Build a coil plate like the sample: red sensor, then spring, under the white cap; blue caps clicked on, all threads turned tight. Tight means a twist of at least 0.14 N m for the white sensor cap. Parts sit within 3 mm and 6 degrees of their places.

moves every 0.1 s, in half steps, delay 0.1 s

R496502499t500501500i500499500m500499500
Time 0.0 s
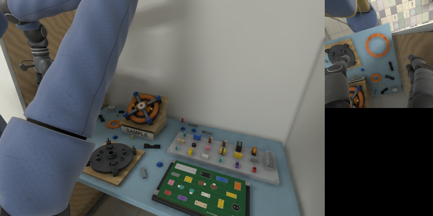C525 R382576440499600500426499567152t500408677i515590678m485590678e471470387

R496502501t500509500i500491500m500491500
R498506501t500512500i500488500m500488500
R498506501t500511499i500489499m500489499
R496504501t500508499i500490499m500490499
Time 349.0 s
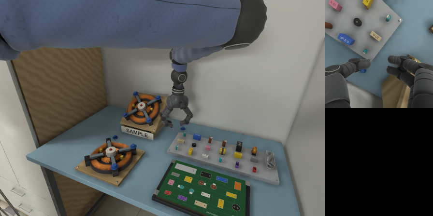C525 R524624462499600499401499484040t500468659i515530660m485530660e531495366

R541520594501504498500
R537530581501504498500
R530540560
R516542533501502498500
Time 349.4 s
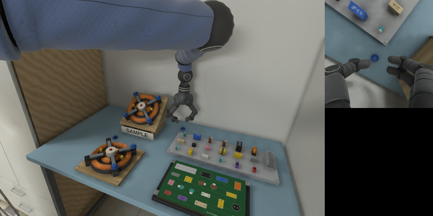C525 R533629480499600499401499487040t500468659i515530660m485530660e522499383

R501540512
R494532500
R494518500
R494510500
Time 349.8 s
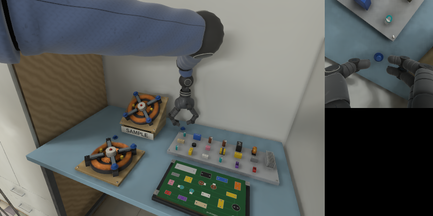C525 R535636483500600499401500488040t500468659i515530660m485530660e518505388

hold
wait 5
R496500499
hold
hold
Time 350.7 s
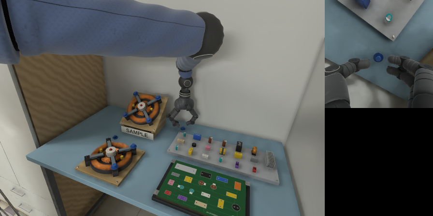C525 R535637483500600500401500487040t500468659i515530660m485530660e518505388

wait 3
R499508496
R502518493
R500526494
R498526499
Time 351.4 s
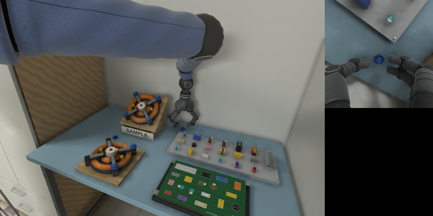C525 R536639482500600500401500488040t500468659i515530660m485530660e519506388

R496520501
R496512501
R498506499
hold
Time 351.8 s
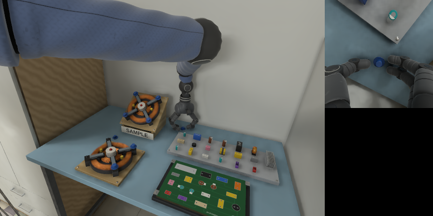C525 R536643482500600500401500487040t500468659i515530660m485530660e518509389

hold
hold
Rt500507500i500495500m500495500
hold
hold
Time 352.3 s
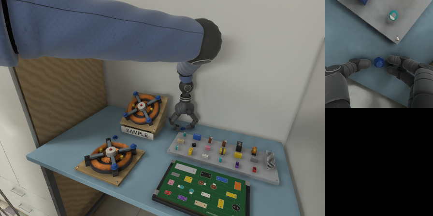C525 R536643482500600500401500487034t500471658i515528660m485528660e518509388

Ri500495500m500496500
Rm500496500
Rt500501500i500495500m500496500
Rt500502500i500496500m500496500
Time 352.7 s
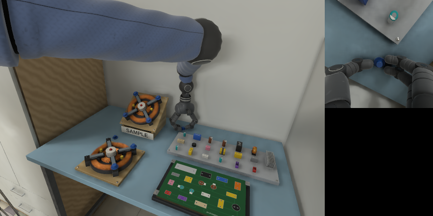C525 R536643482500600500401500487025t500475658i515523660m485523659e518509388

Rt500503501i500496501m500496501
Rt500503501i500496501m500496501
Rt500504500i500495500m500496500
Rt500504500i500495500m500495500
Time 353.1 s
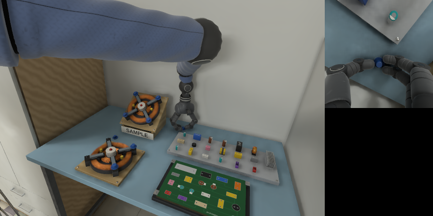C525 R536643482500600500401500487018t500478659i515518660m485519660e518509388

Rt500501499i500499499m500499499
Rt500503498i500497498m500497498
Rt500506496i500495497m500495497
R496500499
R496492499t500507497i500494498m500494498
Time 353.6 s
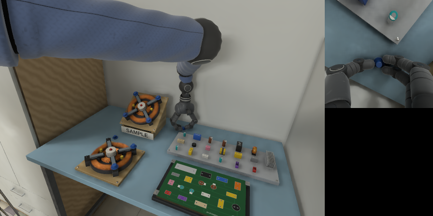C525 R536643482500600500401500487018t500478659i515518660m485518660e518509389

R496484501
R496478501i500494497
R496482499
hold
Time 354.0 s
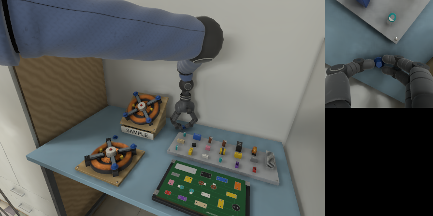C525 R536640482500600500401500488017t500478659i515518661m485518660e519508388

hold
hold
R496500501
hold
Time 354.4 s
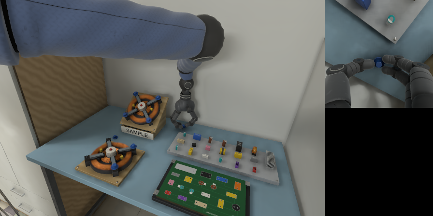C525 R536639482500600500401500488017t500478659i515518660m485518660e519507388

R494498502
hold
R496500501
hold
hold
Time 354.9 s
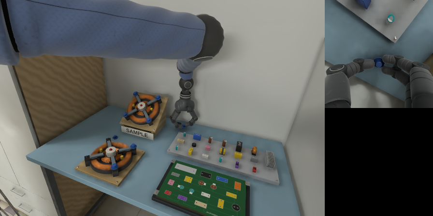C525 R536639482500600500401500487017t500478659i515518660m485518660e519507388

R496486499
R496470499e517490472
R493450498e521478465
R485440490e527478457
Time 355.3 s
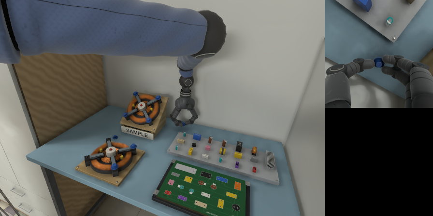C525 R536635482500600500401500487017t500478659i515518660m485518660e519504387

R464444469e538476437
R446456442e549482415
R439468424e552486398
R440478413
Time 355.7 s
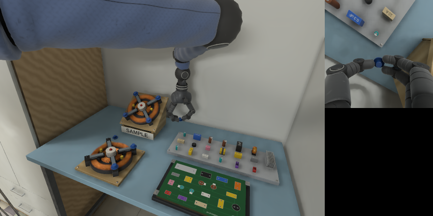C525 R528623473501600500401501487017t500478659i515518660m485518660e525497379

R439486411499500502500
R437492410
R435494410499502502500e542506390
R430496414
